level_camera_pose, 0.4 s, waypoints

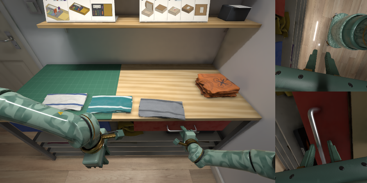R 282 686 371, 0 48 88, 0 -88 48, 34. L -122 493 156, 13 99 -1, 0 -1 -100, 22. Base. Head 0 43. Camera 1369, 0 68 73, 100 0 0
R571671343500548588500412548034 L470623289513599499500499400022 B500500500 E500500

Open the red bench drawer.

R571672343500548588500412548000 L469623289
